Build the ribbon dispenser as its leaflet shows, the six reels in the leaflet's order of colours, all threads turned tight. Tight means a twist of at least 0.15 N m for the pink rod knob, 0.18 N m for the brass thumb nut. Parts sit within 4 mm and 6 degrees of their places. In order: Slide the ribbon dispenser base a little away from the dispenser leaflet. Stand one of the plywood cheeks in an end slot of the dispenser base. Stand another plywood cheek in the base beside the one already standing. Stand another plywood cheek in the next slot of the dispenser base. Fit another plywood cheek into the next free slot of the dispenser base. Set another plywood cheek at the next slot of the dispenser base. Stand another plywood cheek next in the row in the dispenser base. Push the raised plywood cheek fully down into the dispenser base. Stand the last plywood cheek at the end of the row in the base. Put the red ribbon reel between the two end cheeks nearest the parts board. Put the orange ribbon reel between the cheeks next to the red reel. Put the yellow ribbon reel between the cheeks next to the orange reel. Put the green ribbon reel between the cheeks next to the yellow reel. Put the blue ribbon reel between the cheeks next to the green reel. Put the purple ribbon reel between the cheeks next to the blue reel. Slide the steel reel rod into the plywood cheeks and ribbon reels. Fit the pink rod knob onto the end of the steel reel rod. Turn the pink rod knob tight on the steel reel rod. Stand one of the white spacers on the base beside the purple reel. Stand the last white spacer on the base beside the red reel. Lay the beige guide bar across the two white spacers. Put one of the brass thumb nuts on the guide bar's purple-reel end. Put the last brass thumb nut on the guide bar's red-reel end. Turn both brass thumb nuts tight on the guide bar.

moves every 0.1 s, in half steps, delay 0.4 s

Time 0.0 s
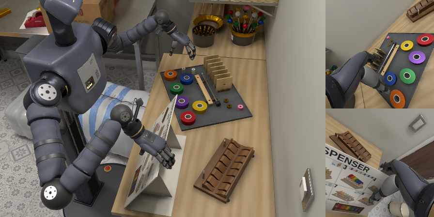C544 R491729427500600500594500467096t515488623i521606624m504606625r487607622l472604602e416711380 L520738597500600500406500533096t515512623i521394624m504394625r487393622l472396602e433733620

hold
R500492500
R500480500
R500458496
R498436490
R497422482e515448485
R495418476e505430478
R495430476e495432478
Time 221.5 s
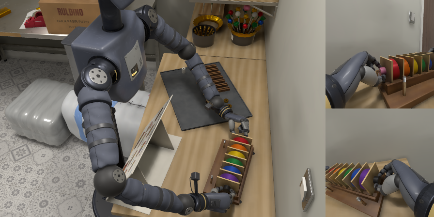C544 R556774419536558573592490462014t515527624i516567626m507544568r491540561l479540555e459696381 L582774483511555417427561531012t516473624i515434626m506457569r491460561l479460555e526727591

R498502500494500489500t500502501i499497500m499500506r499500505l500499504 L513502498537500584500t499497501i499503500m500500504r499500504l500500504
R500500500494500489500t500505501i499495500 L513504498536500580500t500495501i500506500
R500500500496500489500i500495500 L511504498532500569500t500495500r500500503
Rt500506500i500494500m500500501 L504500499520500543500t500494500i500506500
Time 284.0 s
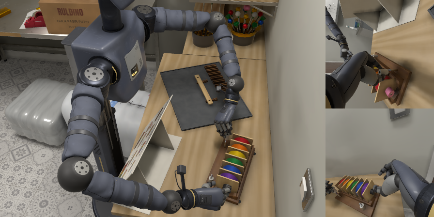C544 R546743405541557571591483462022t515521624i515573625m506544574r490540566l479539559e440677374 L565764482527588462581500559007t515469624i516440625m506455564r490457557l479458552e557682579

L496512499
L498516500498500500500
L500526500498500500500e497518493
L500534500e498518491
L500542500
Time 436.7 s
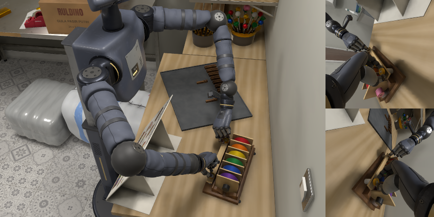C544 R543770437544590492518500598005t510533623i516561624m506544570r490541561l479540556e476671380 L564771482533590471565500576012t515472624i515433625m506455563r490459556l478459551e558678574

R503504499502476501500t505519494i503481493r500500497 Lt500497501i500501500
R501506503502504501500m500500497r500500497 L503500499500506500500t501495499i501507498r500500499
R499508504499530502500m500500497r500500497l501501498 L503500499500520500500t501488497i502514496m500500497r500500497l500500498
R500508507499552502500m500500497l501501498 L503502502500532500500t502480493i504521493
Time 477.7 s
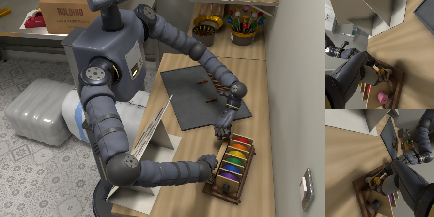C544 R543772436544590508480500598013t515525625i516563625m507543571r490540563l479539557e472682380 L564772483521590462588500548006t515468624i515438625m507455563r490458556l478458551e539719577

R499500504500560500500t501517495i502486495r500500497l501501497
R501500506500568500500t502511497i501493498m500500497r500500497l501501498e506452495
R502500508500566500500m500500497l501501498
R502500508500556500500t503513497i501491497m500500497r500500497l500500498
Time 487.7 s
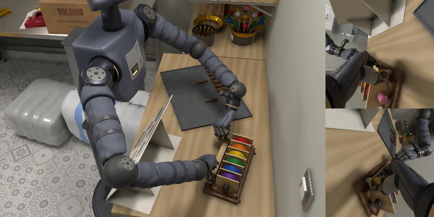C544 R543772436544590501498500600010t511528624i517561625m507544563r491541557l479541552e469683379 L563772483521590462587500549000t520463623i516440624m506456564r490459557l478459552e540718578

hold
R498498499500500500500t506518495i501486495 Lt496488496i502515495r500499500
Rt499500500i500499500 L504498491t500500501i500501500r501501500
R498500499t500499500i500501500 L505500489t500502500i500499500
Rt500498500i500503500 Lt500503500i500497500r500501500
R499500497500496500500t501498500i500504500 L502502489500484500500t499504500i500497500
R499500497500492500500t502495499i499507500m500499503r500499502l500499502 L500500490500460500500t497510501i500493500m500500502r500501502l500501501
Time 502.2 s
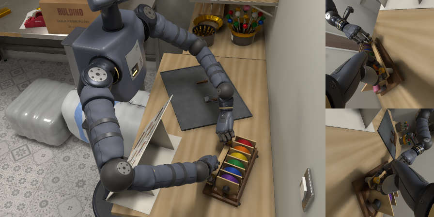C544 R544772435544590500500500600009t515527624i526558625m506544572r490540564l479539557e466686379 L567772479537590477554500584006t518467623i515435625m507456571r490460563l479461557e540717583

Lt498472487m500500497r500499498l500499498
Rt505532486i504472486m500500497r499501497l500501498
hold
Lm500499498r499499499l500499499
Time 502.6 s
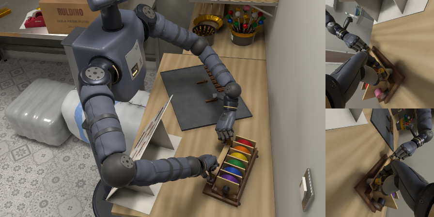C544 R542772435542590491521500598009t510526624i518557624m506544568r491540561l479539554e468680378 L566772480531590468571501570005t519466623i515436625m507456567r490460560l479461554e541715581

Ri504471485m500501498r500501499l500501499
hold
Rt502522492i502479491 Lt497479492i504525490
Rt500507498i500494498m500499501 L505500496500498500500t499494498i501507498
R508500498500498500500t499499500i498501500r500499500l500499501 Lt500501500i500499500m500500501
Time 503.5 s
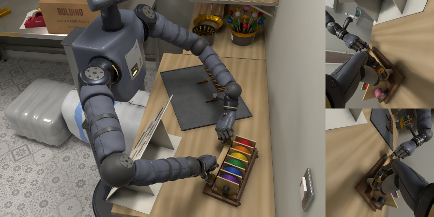C544 R542772435542590491521500598003t518531623i522555624m506544563r490541557l478541551e468680378 L566772480531590469571500571007t519467623i515436625m507455563r490459557l479459551e541715581

R500484500t497492501i497512500m500500506r500499504l501499503 L500486500t495511501i500495500m499501507r500501506l500502505
R493466495t497498501i497499500m500500509r500500508l501499507 L499468502t496509501m499501507l500501504
R484454477i498498500 L500452514t498512500i500491500m499500505r500500503
R470456452502498501500i500496500e438480481 L499444533t499512500i500488500m500500502r500500502l501500502
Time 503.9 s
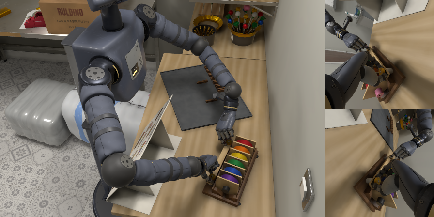C544 R543772435543590491520500598012t518526624i518563625m506544565r490540557l478540552e468680378 L567772479531590469570500572012t519471623i515431625m507455564r490459557l478459552e541715581

R452462421501498503500i501495500 L496442555t500509500i500490500m500500502r500500502
R439470402501496503500 L496442573m500500502l500500502
R431474392502496504500i500495500 L496442580r500500502l500500502
R431474392502496504500i500495500 L497444583r500500502
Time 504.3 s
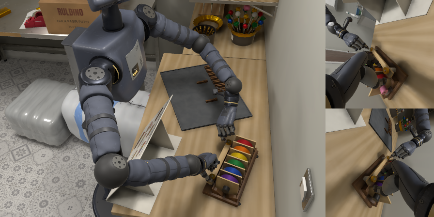C544 R541765431543590492519500598018t515522625i515568625m506543574r490540565l479539559e464678377 L567765481532590469570500572029t515484624i515423626m506457572r490460563l478460556e542713583

R428476397502496504500i500495500 L498446581
R421480402502496504500i500495500 L500452575l501500501
R410482412502494504500i500495500 L499464555e484466548
R397486424502494504500i501495500 L498478535
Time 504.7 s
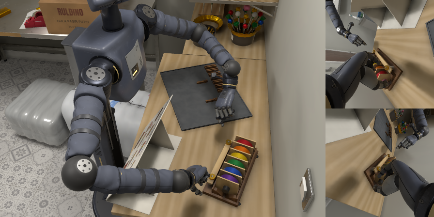C544 R528758411541591494516499599015t515523625i516563625m506543574r490540566l479539560e443675374 L566752497532590469570500572040t515491624i515416626m506457574r490460565l478461558e541706597

R387490442503494507500i501495500 L499488516
R380496456503494507500i501494500
R376500473503492507500t501508499i501495498m500500499r500500499l500500499e426478527
R375504485503492507500t500506500i500497500m499500500r500499500l500501500e428482531
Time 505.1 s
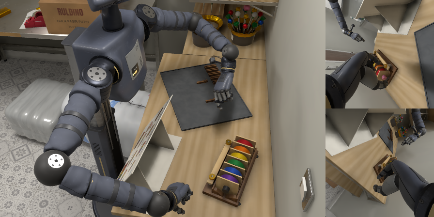C544 R510754391539592497513498599012t515523625i516557626m506544574r490540566l479539560e426671375 L566743511532590469570500572040t515491624i515416626m506456574r490460566l479461560e536698611

R375504492503492507500t500507500m499500500r500500501l500501500
R372506495504492508500t499505500m500500501r500500501l500500501
R372510507504492508500t500506500
R378512523504492508500t500506500m501500500l500499500
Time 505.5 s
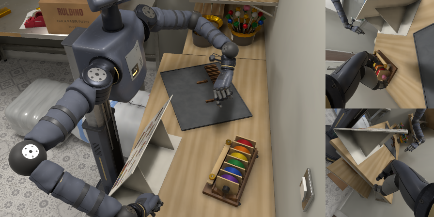C544 R484753383536593501508496600005t515526624i517549625m506544574r490540566l479539559e409666380 L566742512531590469570500572040t515491624i515416626m506456574r490460566l479461560e536697613

R386518546504492508500t500506500
R399522566504490508500t500506500
R412526585504492508500t500505500
R428528598504492508500t500506500
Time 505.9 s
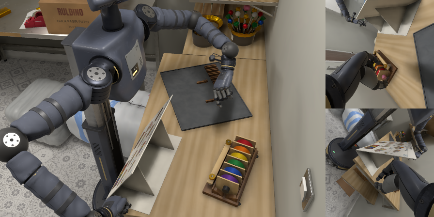C544 R457754383531595505502493600000t515533624i517550625m506544575r490540566l479539560e396661388 L566742512531590469570500572040t515491624i515416626m506456574r490460566l479461560e536697612

R445530608504492505500t500505498i500496499r500500499
R465532612504494505500t501510497i502490497m500500497r500500497l501501498
R489532611504496505500t501505498i501494498l501500497
R513530608502496504500m500500497r500500497l501500497
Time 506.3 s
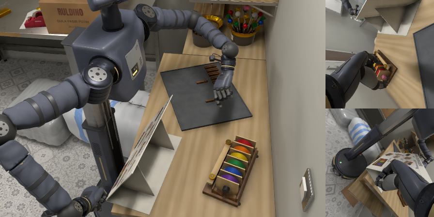C544 R435760399526596510497490599000t515539625i517552625m507544574r490540566l478539560e387655395 L566742512531590469570500572040t515491624i515416626m506456574r490460566l479461560e536697612

R534530603t500504499i500498499m500500497r500500497l500500498
R547528595502498501500t500504499i500501500m500500499r500501499l500501500
R552524572m500500501r500500501l500500501e588536435
R550518547t500504499i500502501m500500503r500500503l500500502e592534444
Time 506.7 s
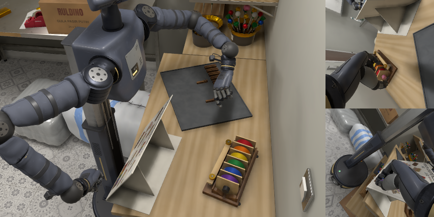C544 R430766422522597513493488599000t515539625i517550625m507544572r490540564l479539558e386654397 L565742512532590469570500572040t515491624i515416626m506456574r490460566l479461560e536697612

R545514523e565528465
R536510508m500500502l500500502e537520482
R519504501t501507498i501496499m499500500r499500500l501500500e517510492
Rm500500498r500501498l500500498
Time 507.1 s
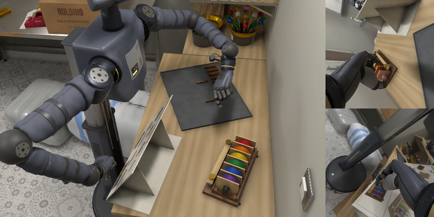C544 R439772440521597514491488599000t515538625i517549625m507544571r490540563l479539557e400660385 L566742512532590469570500572040t515491624i515416626m506456574r490460566l479461560e536697612

Rm500500497r500500497
Rm500500497l500500498
Rm500500497r500500498l500501498
hold
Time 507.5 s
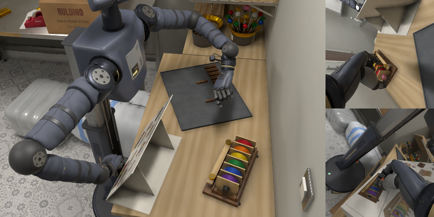C544 R445774442521597514492487599000t515540625i517551626m506544573r490540565l479539559e409665380 L566742512532590469570500572040t515491624i515416626m506456574r490460566l479461560e536697612

R498500499r500501499 L502500501
hold
R498502499
hold
R500500500t500505498
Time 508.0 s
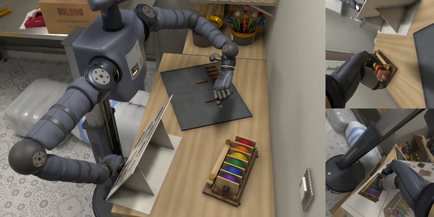C544 R445774442521597514492487599000t515540625i518551626m506544569r490541561l478540555e409665380 L566742512531590469570500572040t515491624i515416626m506456574r490460566l479461560e536697612

Ri500497498
R506500499
R517500497 L500500500
R525500495t500502499i500501500m500500501r500500501l501500501
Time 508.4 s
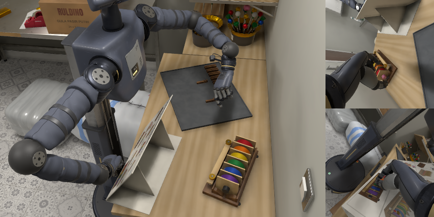C544 R445774442522597514492487599000t515540625i518551626m506544568r490541561l478540555e409665380 L566742512531590469570500572040t515491624i515416626m506456574r490460566l479461560e536697612

R531500494i500502500m500500503r500500502l501499502
R533500494r500499503
R533500494t500504499i500501500m500500503l500499502
R533500494m500500501l500500501
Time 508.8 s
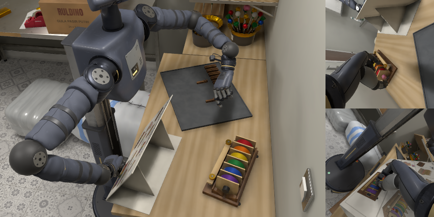C544 R447774442522597514492487599000t514539625i517550625m506544568r490541561l478540555e410665380 L566742512532590469570500572040t515491624i515416626m506456574r490460566l479461560e536697612

R533500494
R533500494t500503499
R533500494i500502500
R532500495
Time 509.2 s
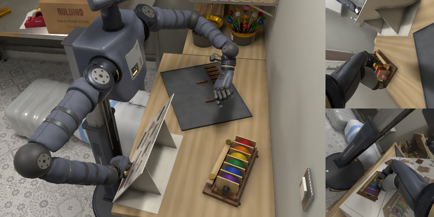C544 R454774440521597514492487599000t515539624i518550625m506544572r490540564l479539558e413667379 L566742512532590469570500572040t515491624i515416626m506456574r490460566l479461560e536697612

R528502495t500507498i501498499
R519500496t499503499i500501500m500500499r500500499l500500499
Rt500505498i501500499
Rt500502499i500502500
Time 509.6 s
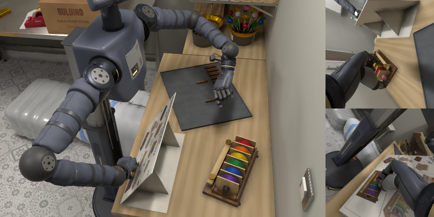C544 R461774439522597514492487599000t515539624i518550625m506544572r490540564l479539558e416669378 L566742512532590469570500572040t515491624i515416626m506456574r490460566l479461560e536697612

Ri500502500
Rt500504499i500501500
hold
Rm500500499r499501499
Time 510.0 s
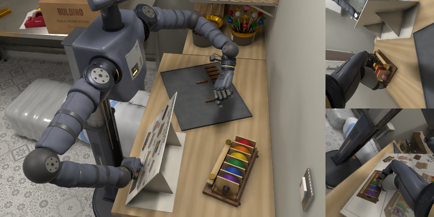C544 R464774438521597514492487599000t515539624i518550625m506544571r490540563l479539557e418670377 L566742512531590469570500572040t515491624i515416626m506456574r490460566l479461560e536697612

hold
Rt500503499i500502500
hold
Rt500503498
Ri500502500
Rt500504498i500501499
Rm500500499r500500499l501500499
R489500502
R476500503m500500499
R463492494t500499500i499506501
R452482482t500487501i498519503m500500503r500500502l500500502
R449472465t500477500i498529502m500500505r500499503
R452464453t500478500i497529501l500499502
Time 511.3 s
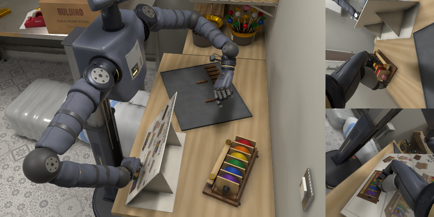C544 R464774438522597514492487599000t514538623i519549625m506544569r490541562l479539556e418670377 L566742512531590469570500572040t515491624i515416626m506456574r490460566l479461560e536697612

R458462445i498519499r500500502l500500502
R460462446t500495500i499506498r500500502
R469470457t501499500i500499498e456474533
R479480471t501501500
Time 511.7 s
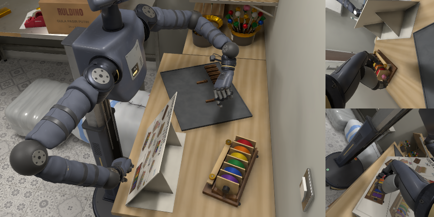C544 R454771435522597514492487599011t514528624i517563628m506543572r490540563l479539557e408664380 L566742512531590469570500572040t515491624i515416626m506456574r490460566l479461560e536697612

R489490485
Ri500499500
R500500500
Rt500501501
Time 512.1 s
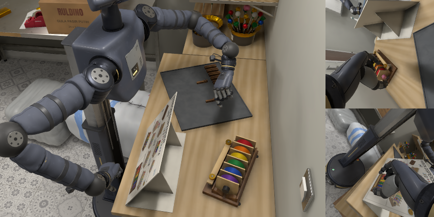C544 R446763424522597514492487599032t514514624i515579626m506544574r490540566l478539559e396655388 L566742512531590469570500572040t515491624i515416626m506456574r490460566l479461560e536697612

hold
hold
Rt500501500
hold
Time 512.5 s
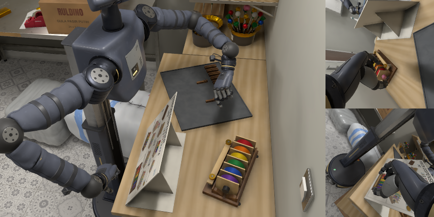C544 R445761422522597514492487599030t515515624i515578626m506544574r490540566l478539559e394654390 L566742512531590469570500572040t515491624i515416626m506456574r490460566l479461560e536697612

hold
hold
hold
hold
